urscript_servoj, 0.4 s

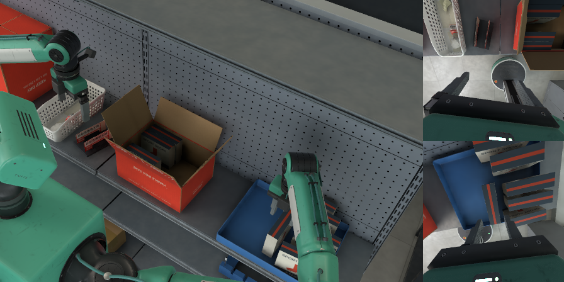R joints 107 70 -102 104 96 -92 35, 544 -436 164, 1 1 -100, -5 -100 -1, 50. L joints 104 54 -77 122 110 -106 60, 445 232 276, 0 0 -100, -20 -98 -1, 110. Torso joints 654. Base. Camera -235 -583 1182, 63 32 -71, 53 -84 9
servoj([1.8717, 1.2287, -1.7841, 1.8093, 1.6837, -1.6039, 0.6186]) # right
rq_move(140) # right
servoj([1.8168, 0.9456, -1.3471, 2.1325, 1.9206, -1.8451, 1.0487]) # left
rq_move(0) # left
set_torso([0.654])
set_base([0.000, 0.000, 0.0000])

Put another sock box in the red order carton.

servoj([1.8370, 1.2091, -1.7910, 1.7800, 1.6679, -1.5686, 0.6062]) # right
rq_move(133) # right
servoj([1.8166, 0.9451, -1.3474, 2.1314, 1.9201, -1.8452, 1.0479]) # left
set_base([0.000, 0.000, -0.0003])
